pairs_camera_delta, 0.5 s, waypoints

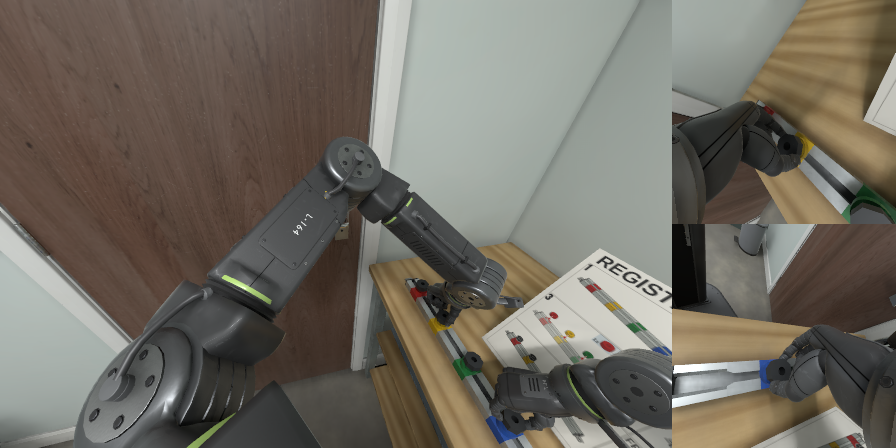R 304 335 384, 18 86 48, -86 -9 49, 15, tips 10 20 104, 15 58 105, 5 36 57, -8 34 51, -17 34 46. L 263 223 544, -2 92 40, -8 40 -91, 14, tips 14 -21 104, 12 -59 105, 6 -36 57, -8 -33 51, -17 -33 47. Base. Camera 548, 0 -82 -57

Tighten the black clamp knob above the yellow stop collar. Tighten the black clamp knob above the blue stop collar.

R: position x=+0 y=-1 z=+3 rotation rx=+0.5 ry=+58.4 rz=+40.5 grip=-14 thumb thumb_x=+7 thumb_y=+28 thumb_z=-10 index index_x=+2 index_y=-26 index_z=-10 middle middle_x=+0 middle_y=+1 middle_z=-4 ring ring_x=+0 ring_y=+0 ring_z=-3 little little_x=+0 little_y=+1 little_z=-3 | L: position x=+1 y=+0 z=+1 rotation rx=+0.1 ry=+52.4 rz=+35.6 grip=-14 thumb thumb_x=+1 thumb_y=-26 thumb_z=-9 index index_x=+5 index_y=+26 index_z=-10 middle middle_x=+0 middle_y=-1 middle_z=-4 ring ring_x=+0 ring_y=-1 ring_z=-3 little little_x=+0 little_y=-1 little_z=-3 | base forward=+0 left=+0 turn_left=+0.0
